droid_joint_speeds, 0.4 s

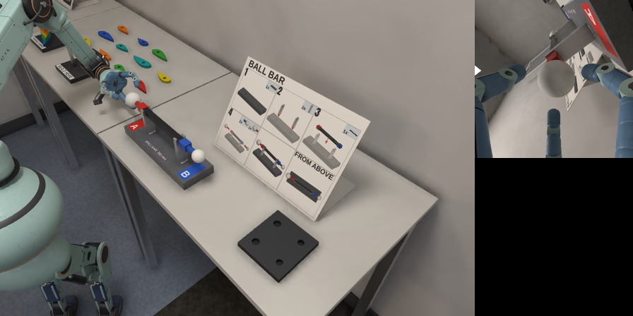R joints 17 54 93 -58 102 47, 289 -319 114, -77 -64 -1, 60 -72 -35, 71, tips 0 -44 146, 38 22 147, -37 21 147. Torso joints 280. Base. Camera -741 -649 820, 72 -2 -70, -3 -100 0

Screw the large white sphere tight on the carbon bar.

[-0.16, -0.11, -0.19, 0.07, 0.24, -0.21, 0.39, 0.000, -0.009, 0.000, 0.010, 0.004, 0.000, -0.009, 0.006, 0.000, 0.000, 0.000, 0.000, 0.000]
